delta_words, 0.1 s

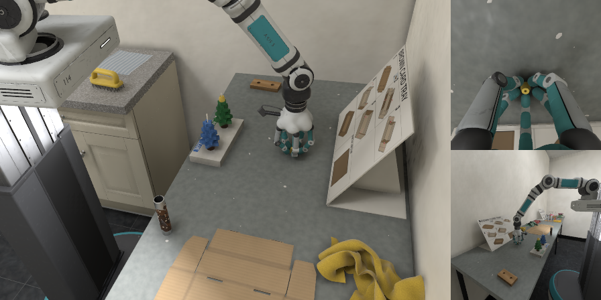R 152 753 901, 0 100 0, 96 0 27, 24, tips 0 -20 146, 19 -6 146, 12 16 147, -12 16 147, -18 -6 147. Base. Camera 1568, -5 64 77, 100 7 0

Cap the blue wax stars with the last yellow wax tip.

R left 1 down 1 near 1 tipaway 0 close 8t500504500i496502500m497496500r504496500l504501500
